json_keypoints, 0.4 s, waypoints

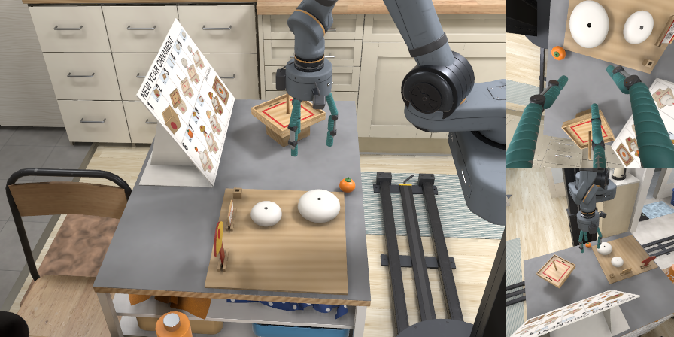R 457 -128 125, 1 0 -100, 53 85 0, 90. Camera 437 951 892, 11 -78 -62, -99 -10 -5
{"arm": {"points": [455.6, -127.4, 245.3, 427.5, -174.5, 125.2, 485.6, -80.9, 125.4]}}

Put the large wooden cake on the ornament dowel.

{"arm": {"points": [430.8, -37.2, 198.2, 393.6, -91.2, 77.8, 469.7, 17.4, 78.7]}}
